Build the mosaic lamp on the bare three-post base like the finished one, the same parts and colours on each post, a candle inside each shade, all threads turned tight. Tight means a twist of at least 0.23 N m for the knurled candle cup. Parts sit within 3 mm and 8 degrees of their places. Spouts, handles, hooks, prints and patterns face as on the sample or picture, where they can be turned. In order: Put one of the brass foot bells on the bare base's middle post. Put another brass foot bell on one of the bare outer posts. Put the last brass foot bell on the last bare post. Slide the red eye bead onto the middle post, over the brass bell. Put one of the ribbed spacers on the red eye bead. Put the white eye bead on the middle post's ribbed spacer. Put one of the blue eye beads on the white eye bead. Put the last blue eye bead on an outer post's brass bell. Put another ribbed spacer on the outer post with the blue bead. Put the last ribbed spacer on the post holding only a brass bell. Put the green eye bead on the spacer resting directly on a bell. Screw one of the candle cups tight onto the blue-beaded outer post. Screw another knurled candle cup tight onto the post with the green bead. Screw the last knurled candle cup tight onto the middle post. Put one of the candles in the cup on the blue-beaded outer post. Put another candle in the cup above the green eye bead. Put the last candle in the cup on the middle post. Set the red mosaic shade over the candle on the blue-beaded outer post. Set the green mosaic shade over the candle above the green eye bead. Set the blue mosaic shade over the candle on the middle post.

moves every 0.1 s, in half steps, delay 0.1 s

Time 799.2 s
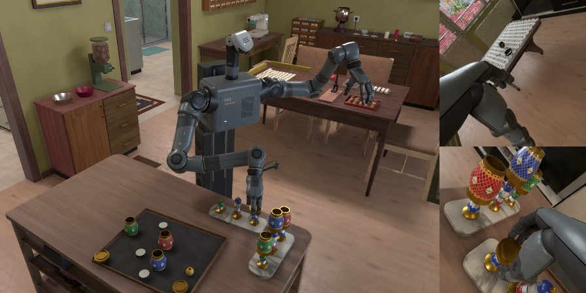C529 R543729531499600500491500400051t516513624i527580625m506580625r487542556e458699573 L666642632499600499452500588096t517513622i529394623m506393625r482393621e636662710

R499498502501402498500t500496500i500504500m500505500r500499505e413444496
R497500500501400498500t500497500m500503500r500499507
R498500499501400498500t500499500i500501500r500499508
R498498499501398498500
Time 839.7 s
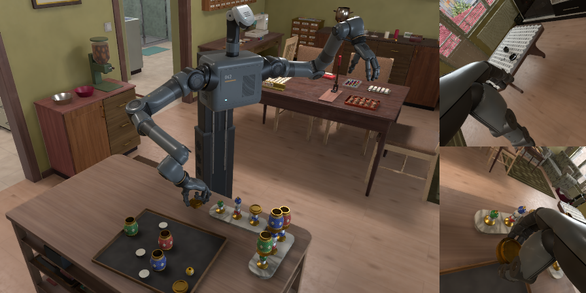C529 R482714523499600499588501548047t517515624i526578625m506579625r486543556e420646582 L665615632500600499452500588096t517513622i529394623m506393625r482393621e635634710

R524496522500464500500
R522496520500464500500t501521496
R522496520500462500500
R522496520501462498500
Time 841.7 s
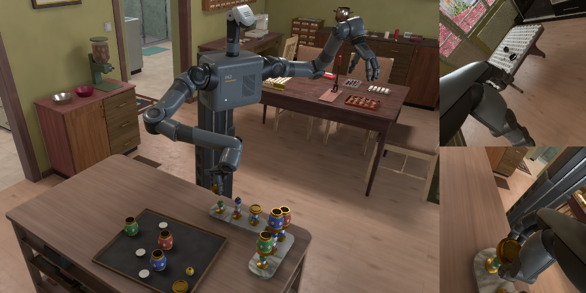C529 R503715546500600499467500594047t517515624i526578625m506579625r486543556e441646563 L666615632500600499452500588096t517513622i529394623m506393625r482393621e635634710

R513510519500472500500e520496488
R512518517503482500500e515508494
R509524515500492500500
R505518509
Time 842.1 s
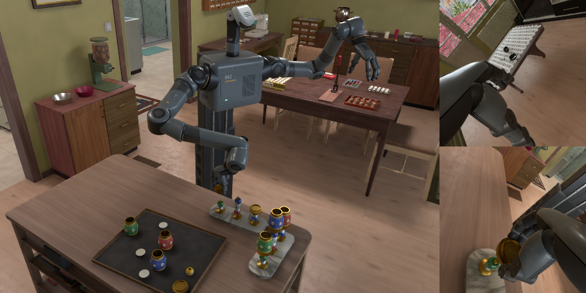C529 R506718549499600500454500589047t517515624i526578625m506579625r486543556e444645562 L666615632500600499452500588096t517513622i529394623m506393625r482393621e635634710

hold
hold
hold
Re501512506
Re500526513
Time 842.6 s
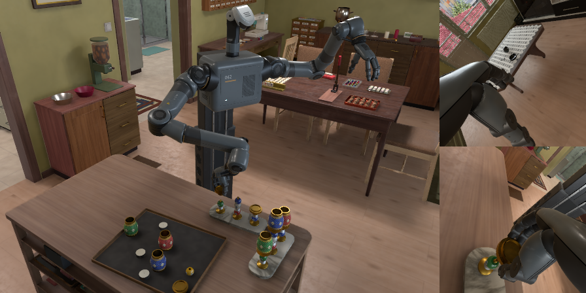C529 R506720550500600499453500588047t517515624i526578625m506579625r486543556e444647562 L666615632500600499452500588096t517513622i529394623m506393625r482393621e635634710

Re499536517
Re499538520
hold
hold
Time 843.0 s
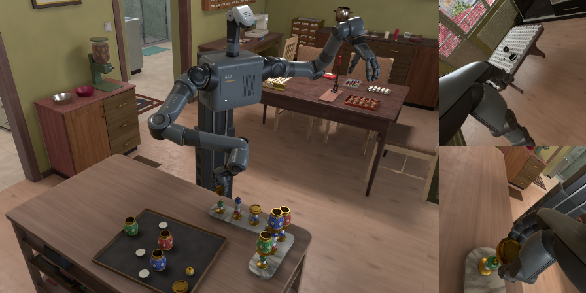C529 R506720550500600500453500588047t517515624i526578625m506579625r486543556e444654565 L666615632500600499452500588096t517513622i529394623m506393625r482393621e635634710

hold
hold
R502500501
R500504500
R500510500
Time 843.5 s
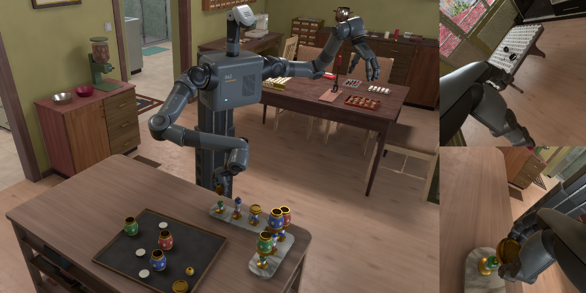C529 R506720550499600499453500588047t517515624i526578625m506579625r486543556e444654566 L666615632500600499452500588096t517513622i529394623m506393625r482393621e635634710

R500512500e503496497
R501510498e502492494
R500510497501500498500e502492494
R498510499e502494494
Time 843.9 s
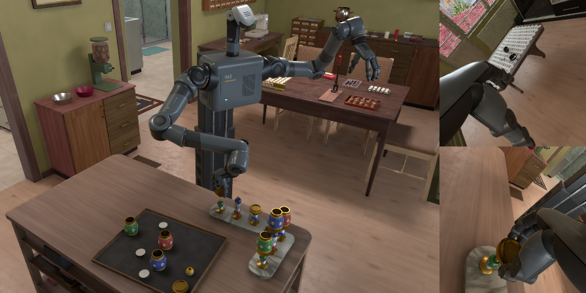C529 R506722550499600499453500588047t517515624i526578625m506579625r486543556e445654565 L666615632500600499452500588096t517513622i529394623m506393625r482393621e635634710

R500510500e504494495
R500510500e503496497
R500510500e503496497
R500510500e504496495
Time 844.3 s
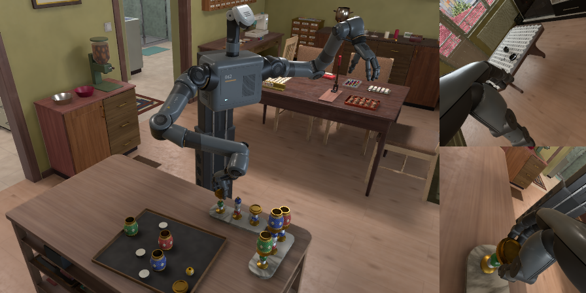C529 R506724550500600500453500588047t517515624i526578625m506579625r486543556e445653564 L666615632500600499452500588096t517513622i529394623m506393625r482393621e635634710

R500510500e504494495
R500510500
R500510500
R499510502
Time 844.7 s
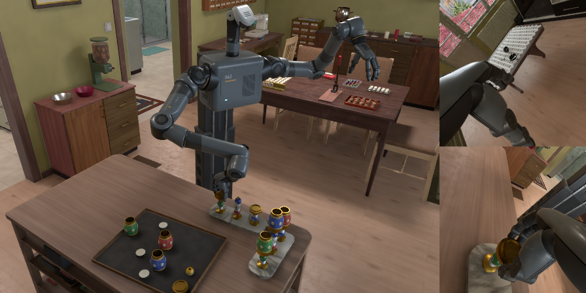C529 R506727550500600500453500588047t517515624i526578625m506579625r486543556e446652564 L666615632500600499452500588096t517513622i529394623m506393625r482393621e635634710

R499510502
R500508500
R500498500
hold
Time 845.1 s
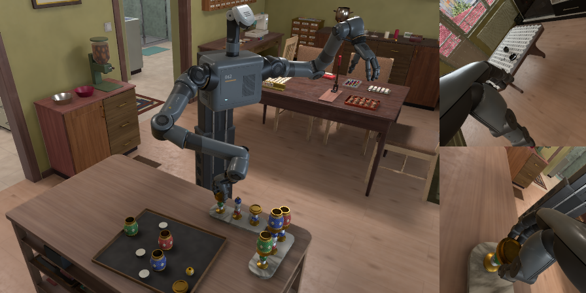C529 R506729550500600500453500588047t517515624i526578625m506579625r486543556e447653564 L666615632500600499452500588096t517513622i529394623m506393625r482393621e635634710

R500500500
hold
hold
hold
R500500500499506502500
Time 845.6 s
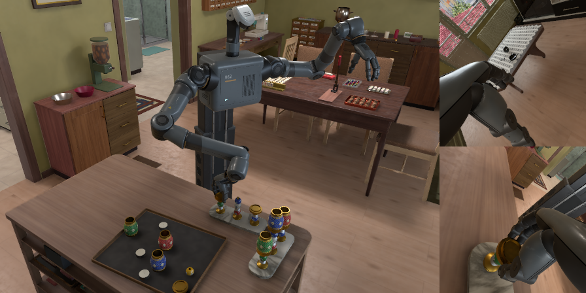C529 R506729550500600500453500588047t517515624i526578625m506579625r486543556e447653564 L666615632500600499452500588096t517513622i529394623m506393625r482393621e635634710

R500500500499512502500
R500500500500520500500
R499500502500526500500
R499500502500526500500
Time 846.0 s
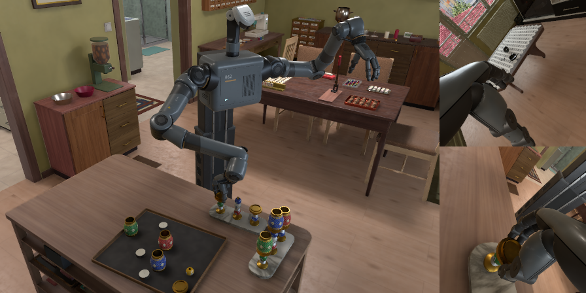C529 R506729550499600500464500593047t516515624i526578625m506579625r486543556e446653564 L666615632500600499452500588096t517513622i529394623m506393625r482393621e635634710

R500500500500522500500
R500500500500514500500
hold
hold
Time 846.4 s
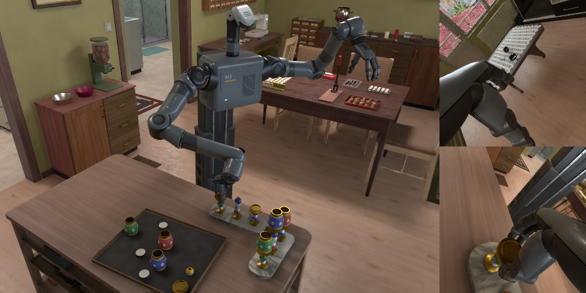C529 R506729550499600500476500597047t516515624i526578625m506579625r486543556e444653565 L665615632500600499452500588096t517513622i529394623m506393625r482393621e635634710

R499500502500514497500
R499500502500534497500
R499500502500556500500
R499500502500574500500
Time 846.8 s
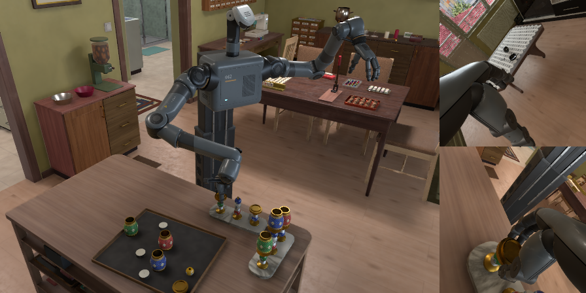C529 R506729550500600500494501600047t516515624i526578625m506579625r486543556e441652567 L666615632500600499452500588096t517513622i529394623m506393625r482393621e635634710

R500500503501588498500
R500500503501596498500
R500500503500600500500t503521496i499491499m500490497e436468541
R500500503500600500500
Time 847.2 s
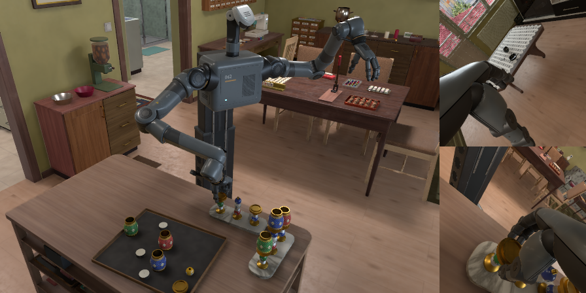C529 R506729550500600500565501576047t516515623i526578625m506579625r486543556e426648576 L665615632500600499452500588096t517513622i529394623m506393625r482393621e635634710

R499500502498600499500
R499502502498598499500
R500502503500590500500
R500502503500580500500e467502550
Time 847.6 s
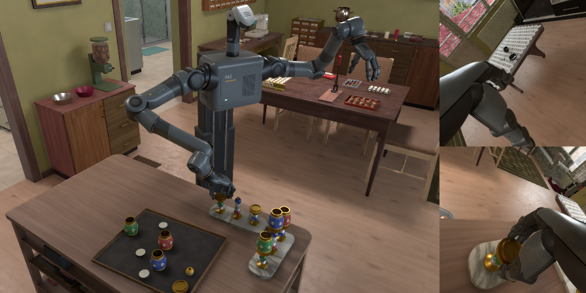C529 R506729550499600499598501520047t517515623i526579625m506579624r486543556e417641583 L666615632499600499452500588096t517513622i529394623m506393625r482393621e635634710

R503502505500576497500e470558584
R505500504500580497500e482604617
R503500503500584500500
R502500501499592502500
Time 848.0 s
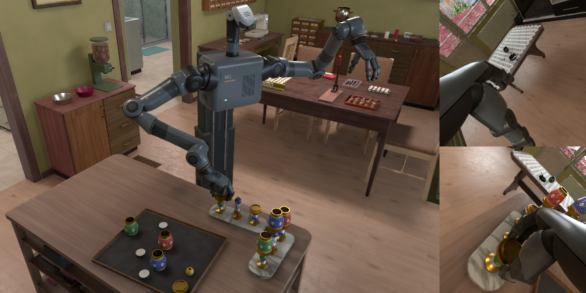C529 R507729550501600501592500461047t516515623i526578625m506579624r486543556e411651599 L665615632500600500452500588096t517513622i529394623m506393625r482393621e635634710

R502500501499598502500
R502500501499602502500
R503500500499602502500
R503500500499600502500
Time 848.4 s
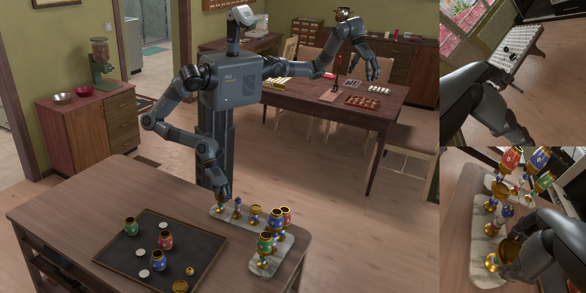C529 R506729550501600500533500406047t516515623i526578625m506579624r486543556e430681632 L666615632500600499452500588096t517513622i529394623m506393625r482393621e635634710

R503500500500600503500e623562548
R503500500500602503500e619548519
R503502500502602501500e590536475
R503502500502600501500e566526438
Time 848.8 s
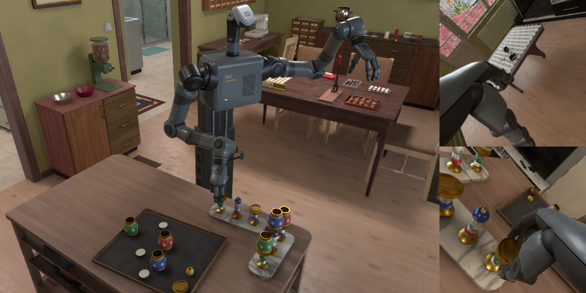C529 R506729550501600499467500405047t517515623i526578625m506579624r486543556e449690639 L666615632500600499452500588096t517513622i529394623m506393625r482393621e635634710

R501500498503596503500e578522445
R500500500503582503500
R502500501502562501500
R502500501502534501500
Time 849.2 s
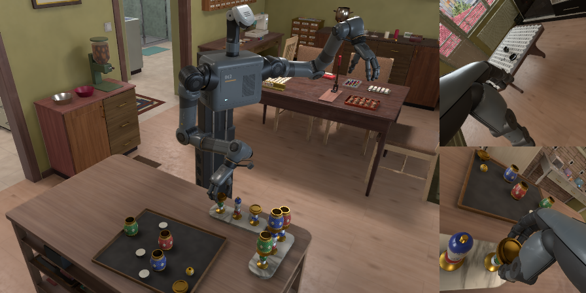C529 R506729550501600499416500445047t517515623i526578625m506579624r486543556e465695630 L666615632500600499452500588096t517513622i529394623m506393625r482393621e635634710

R502500501502510501500
hold
hold
R502498501502498501500t502516498i499493499m500493499
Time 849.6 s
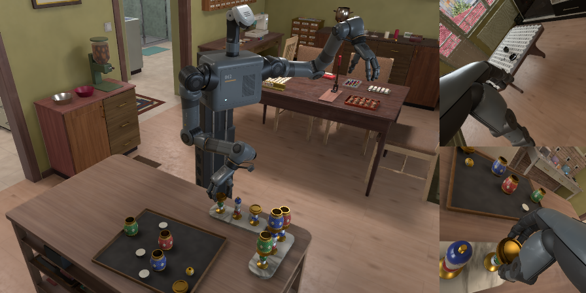C529 R506729550500600500412500453047t517515623i526578625m506579624r486543556e471695629 L665615632500600499452500588096t517513622i529394623m506393625r482393621e635634710

R503498500502494501500t501505500i500497500m500497500
R501498498502486501500t500499500i500501500m500501500
R500498500500476500500t500498500i500501500
R500498500501452498500t500498500i500502500m500502500e439494505
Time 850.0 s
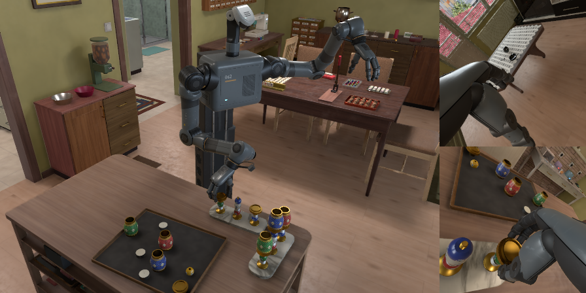C529 R506729550499600500415499447050t517513623i527580625m506580624r486543556e470695629 L666615632500600499452500588096t517513622i529394623m506393625r482393621e635634710

R502500501501428498500t500498500i500502500m500502500
R499500502498410499500t500496500i500504500m500504500r500499502
R499500502498400499500i500503500m500504500r500499505e373460497
R500500503501396498500m500502500r500498506
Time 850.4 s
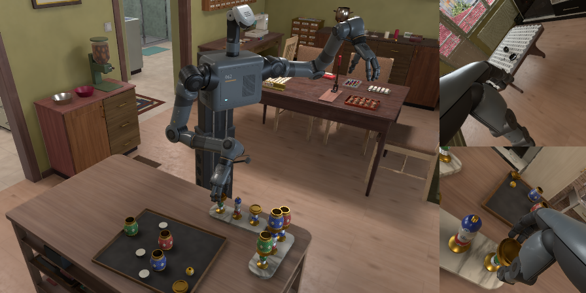C529 R507729550499600500467500406058t517510623i527584625m506584624r487542558e445690630 L666615632499600499452500588096t517513622i529394623m506393625r482393621e635634710

R499498502501394498500t499499500r500498506
R499498502500396497500m500499500r500499505e382418458
R499498502500396497500r500500504
R499500502501394498500
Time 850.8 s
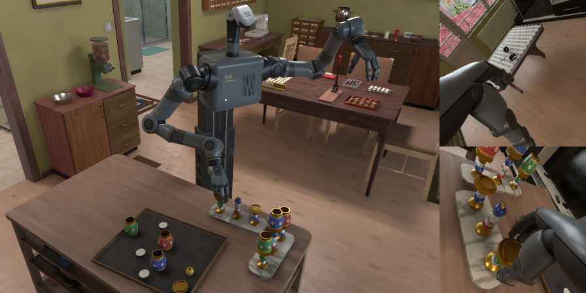C529 R507729551498600500535501406059t517509623i527584625m506585624r487540565e426678624 L666615632500600499452500588096t517513622i529394623m506393625r482393621e635634710

R498498499501396498500t500501500
R500498497500404497500e460364375
R500498497501412496500
R497498495501424498500
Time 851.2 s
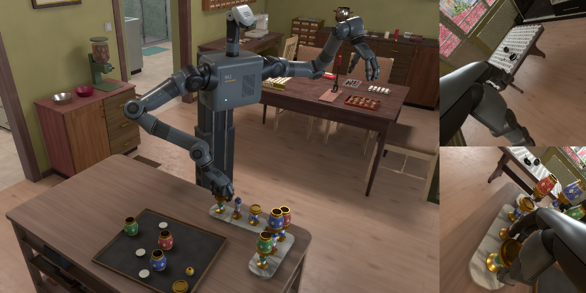C529 R507729551499600500590501457058t517509623i527584625m506584624r487540566e411653602 L665615632500600499452500588096t517513622i529394623m506393625r482393621e635634710

R494498492500438500500
R497496495501456498500
R498496499501480498500
hold
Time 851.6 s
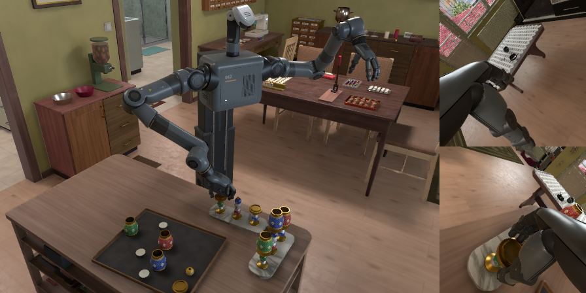C529 R507729551500600500600500496058t517509623i527584625m506584624r487540566e415633583 L666615632500600499452500588096t517513622i529394623m506393625r482393621e635634710

hold
hold
R500498497500504500500t500505500i500495500m500495500
R500498497500510500500
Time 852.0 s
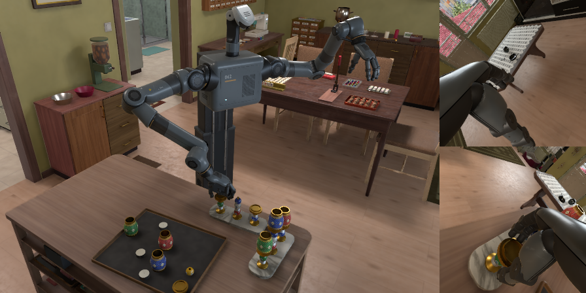C529 R506728551500600500600500496056t517510623i527583625m506583624r487540566e415633583 L665615632500600499452500588096t517513622i529394623m506393625r482393621e635634710

R498500499500520500500t500505500m500495500
R500500500500530500500t500504500i500495500m500501500
R502500501500546500500i500498500m500498500
R502500501500562500500t501510499i500495499m500494499r500500498e479588583
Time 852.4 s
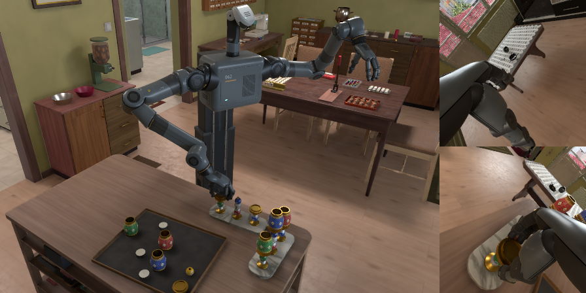C529 R507729550499600500596501473050t516513624i526579625m506581625r487540566e412638589 L666615632500600499452500588096t517513622i529394623m506393625r482393621e635634710

R503500500500580500500t502518497i499492499m500491498r500500497
R501500498499596502500t503520497i499491499m500491498
R500500497499604502500t503521497i499490499m500490498r500500497
R500500497499606502500t502520497i499489499r500500497e574622602
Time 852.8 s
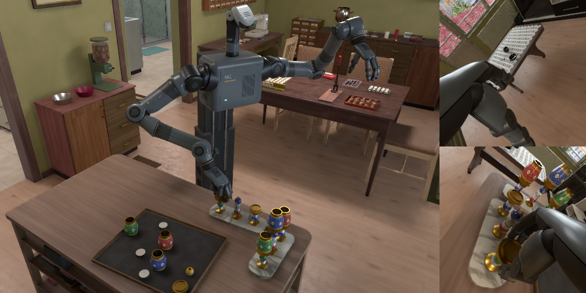C529 R507729550500600501557501418047t517515623i526579625m506580624r487540563e416666614 L665615632500600499452500588096t517513622i529394623m506393625r482393621e635634710

R500500497499604502500
R501500496499604502500r500500497
R500500497499602502500e616578532
R500500497499602502500
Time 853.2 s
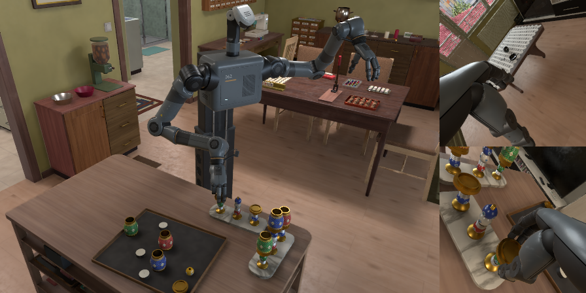C529 R507729550500600500491500400047t517515624i526578625m506579624r487540560e432683626 L666615632500600499452500588096t517513622i529394623m506393625r482393621e635634710

R500500497500602503500t500521496r500501498
R498500496500600503500e624536493
R498500499500586503500
R498500499502566501500r500501499
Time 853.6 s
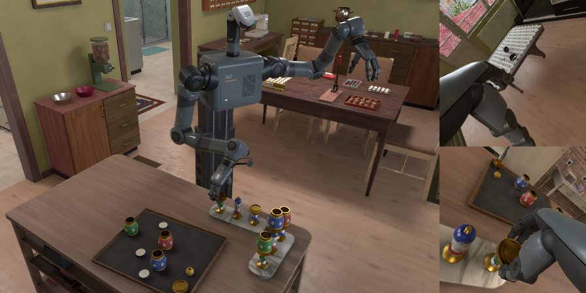C529 R507729550500600500425500434047t516515624i526578625m506579624r487541558e458694628 L666615632500600499452500588096t517513622i529394623m506393625r482393621e635634710

R497500500500538500500
hold
hold
hold
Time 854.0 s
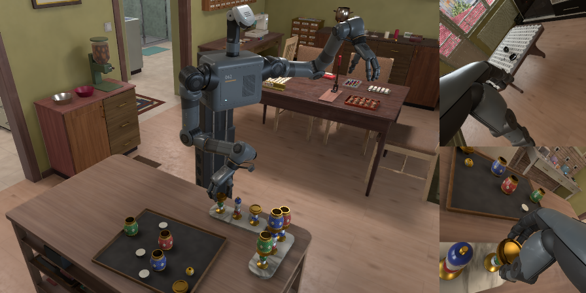C529 R506729550499600500411499454047t516515624i526578625m506579624r487542557e470695628 L666615632500600499452500588096t517513622i529394623m506393625r482393621e635634710

R499500502502496501500t502518497i499492498m500491498
R496500502502494501500t501507499i500497499m500496499
R496500502500486500500t500499500i500501500m500501500
R497500503500474500500t499499500
R499500502500450500500t499499500i500502500m500502500e435492504
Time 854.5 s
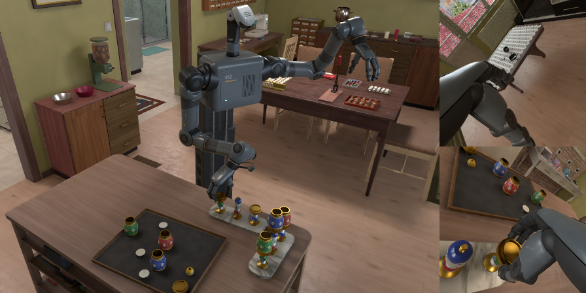C529 R506729550499600500415499448050t517513624i526579625m506580625r487542557e466695628 L666615632499600499452500588096t517513622i529394623m506393625r482393621e635634710

R499502502501428498500t499499500i500502500m500503500
R499500502501414498500t500496500i500505500m500505500
R499500502500408500500t500496500m500503500r500499504e383462498
R500500503498406499500t501497500r500499505
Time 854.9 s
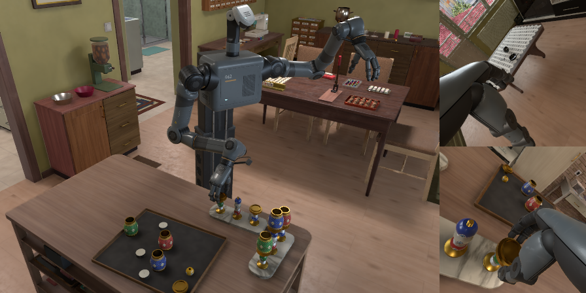C529 R506729550499600501446500416055t516511624i527582625m506583625r487542557e452692629 L666615632500600499452500588096t517513622i529394623m506393625r482393621e635634710

R502500504501406498500t501499500r500499505
R500498503501408498500r500499505e396430470
R500498503500408497500t500501500r500499505
R500498503500406497500
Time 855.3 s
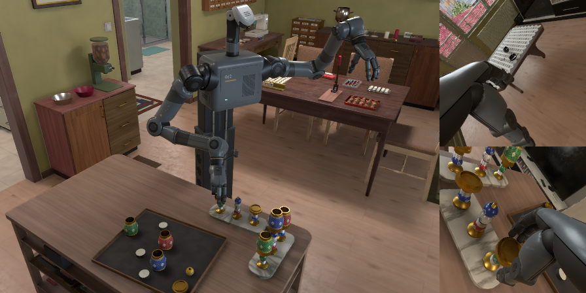C529 R506729550498600500521500402059t517509624i527584625m506584625r487540564e423676622 L666615632500600499452500588096t517513622i529394623m506393625r482393621e635634710

R499498502501406498500
R500498503501406498500
R502498501503408497500
R500498500503424497500
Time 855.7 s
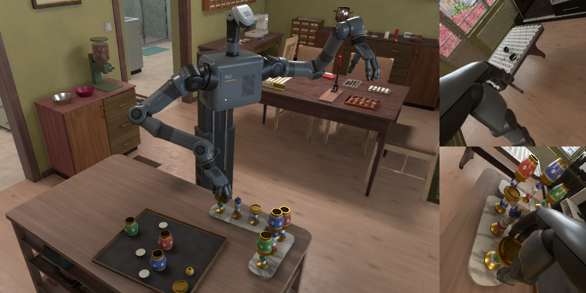C529 R506729551498600500574501433059t517509624i527584625m506584625r487540567e412659608 L665615632500600499452500588096t517513622i529394623m506393625r482393621e635634710

R497496497500442497500
R497498500500468497500
R497498500
R499498502500498500500
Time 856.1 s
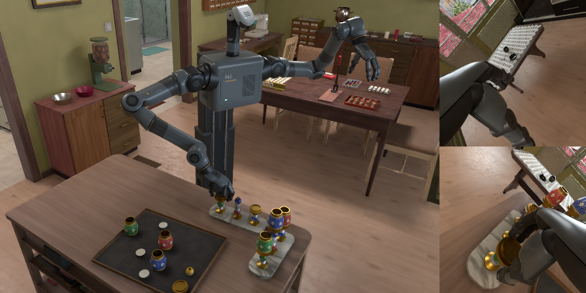C529 R506729550500600500596500471059t517509624i527584625m506584625r487540567e411640591 L666615632500600499452500588096t517513622i529394623m506393625r482393621e635634710

hold
hold
R501502498500504500500t500503500i500497500m500497500
R501502498500510500500t500505500i500495500m500495500
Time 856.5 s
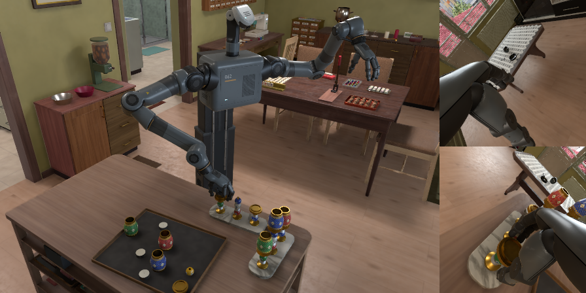C529 R506729550499600499596500471059t517509624i527584625m506584625r487540567e411640591 L665615632500600499452500588096t517513622i529394623m506393625r482393621e635634710

R502500501503518500500m500495500
R503498503501530498500t500504500i500495500m500495500
R502500501500550500500t500504500i500499500m500501500e497572567
R500500500499568502500i500499500m500498500
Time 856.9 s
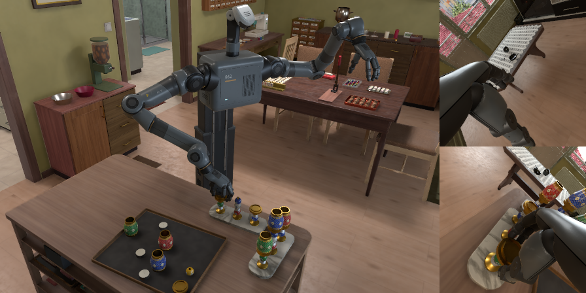C529 R507729550500600500591500458051t516513624i527580625m506580625r487540567e411646596 L666615632500600499452500588096t517513622i529394623m506393625r482393621e635634710

R500500500499582502500t501511499i500495500m500495499r500500498
R500500500499590502500t502518498i499491499m500490498r500500497
R500500497499590502500t502518497i499490499m500489498e569600580
R500500497499590502500t502519496i499488498m500488497r500500497
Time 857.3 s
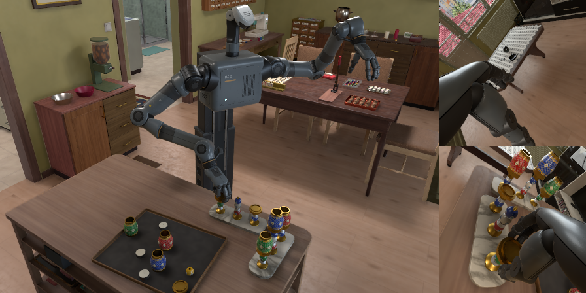C529 R506729551500600501552501415048t516516624i527580625m506581625r487540565e417669617 L665615632500600499452500588096t517513622i529394623m506393625r482393621e635634710

R500500497499590502500r500500497
R500500497500590503500e600568530
R500500497500588503500t501520497r500500497
R498500499499588502500
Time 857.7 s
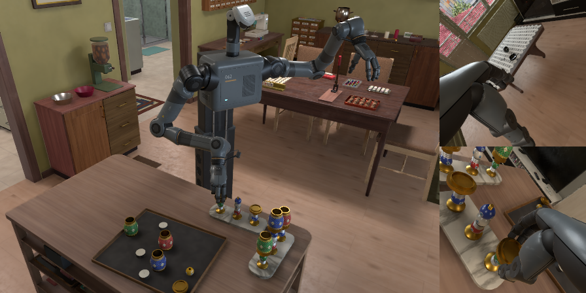C529 R506729550500600501478500403047t517515623i526578624m506579624r487540561e443689628 L666615632500600499452500588096t517513622i529394623m506393625r482393621e635634710

R498500499500588500500e605538501
R498500499502586501500i499491499r500501498
R498500499500574503500
R500500500500556503500
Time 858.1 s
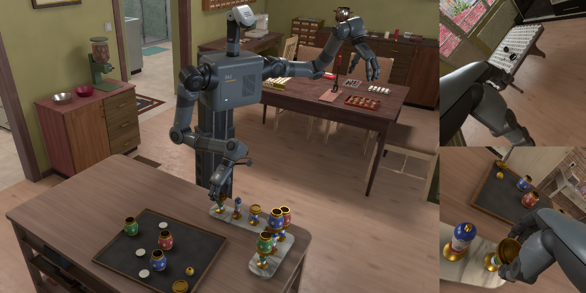C529 R506729550500600501427500431047t516515624i526578624m506579624r487540559e460694628 L666615632500600499452500588096t517513622i529394623m506393625r482393621e635634710

R499500502500532500500m500490498r500501499
R499500502500510500500
hold
hold
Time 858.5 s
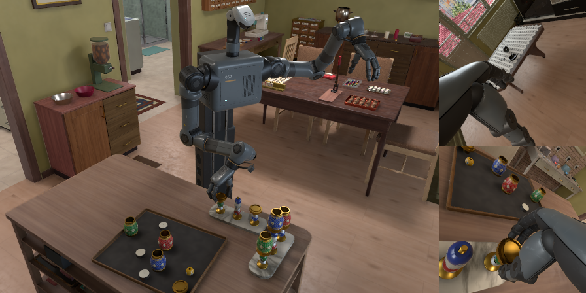C529 R506729550500600500411500453047t516515624i526578625m506579624r487542557e470695628 L666615632500600499452500588096t517513622i529394623m506393625r482393621e635634710

R499498502500498500500t501515498i499492499m500492498r500501499
R497498500500494500500t500505500i500497500m500497500r500500499
R498498499500486500500t500499500i500501500m500501500r500499500
R499498502500476500500t500499500i500502500r500499501
